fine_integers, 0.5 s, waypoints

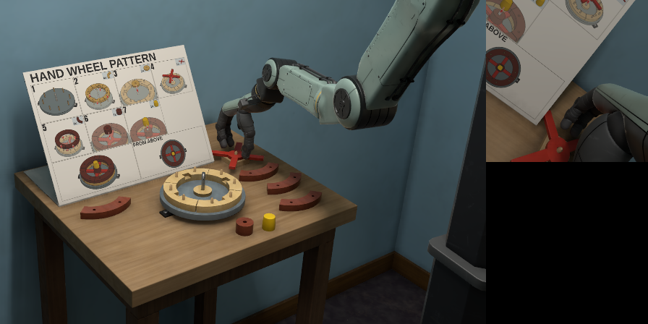R 736 -26 43, 0 -1 -100, 99 13 0, 55, tips 20 19 148, 31 94 150, 8 93 150, -13 48 79. Base. Camera -702 858 854, 75 -48 -45, -51 -86 6
73617,-2625,4271,20739,23526,-45,5544,1953,1901,14828,3069,9362,14993,790,9347,15003,-1345,4811,7943,0,0,0

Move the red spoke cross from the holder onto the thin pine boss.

73558,-2575,2554,20754,23559,-53,5603,1941,1898,14824,3065,9366,14990,794,9324,14956,-1348,4873,7910,15,-1,-1
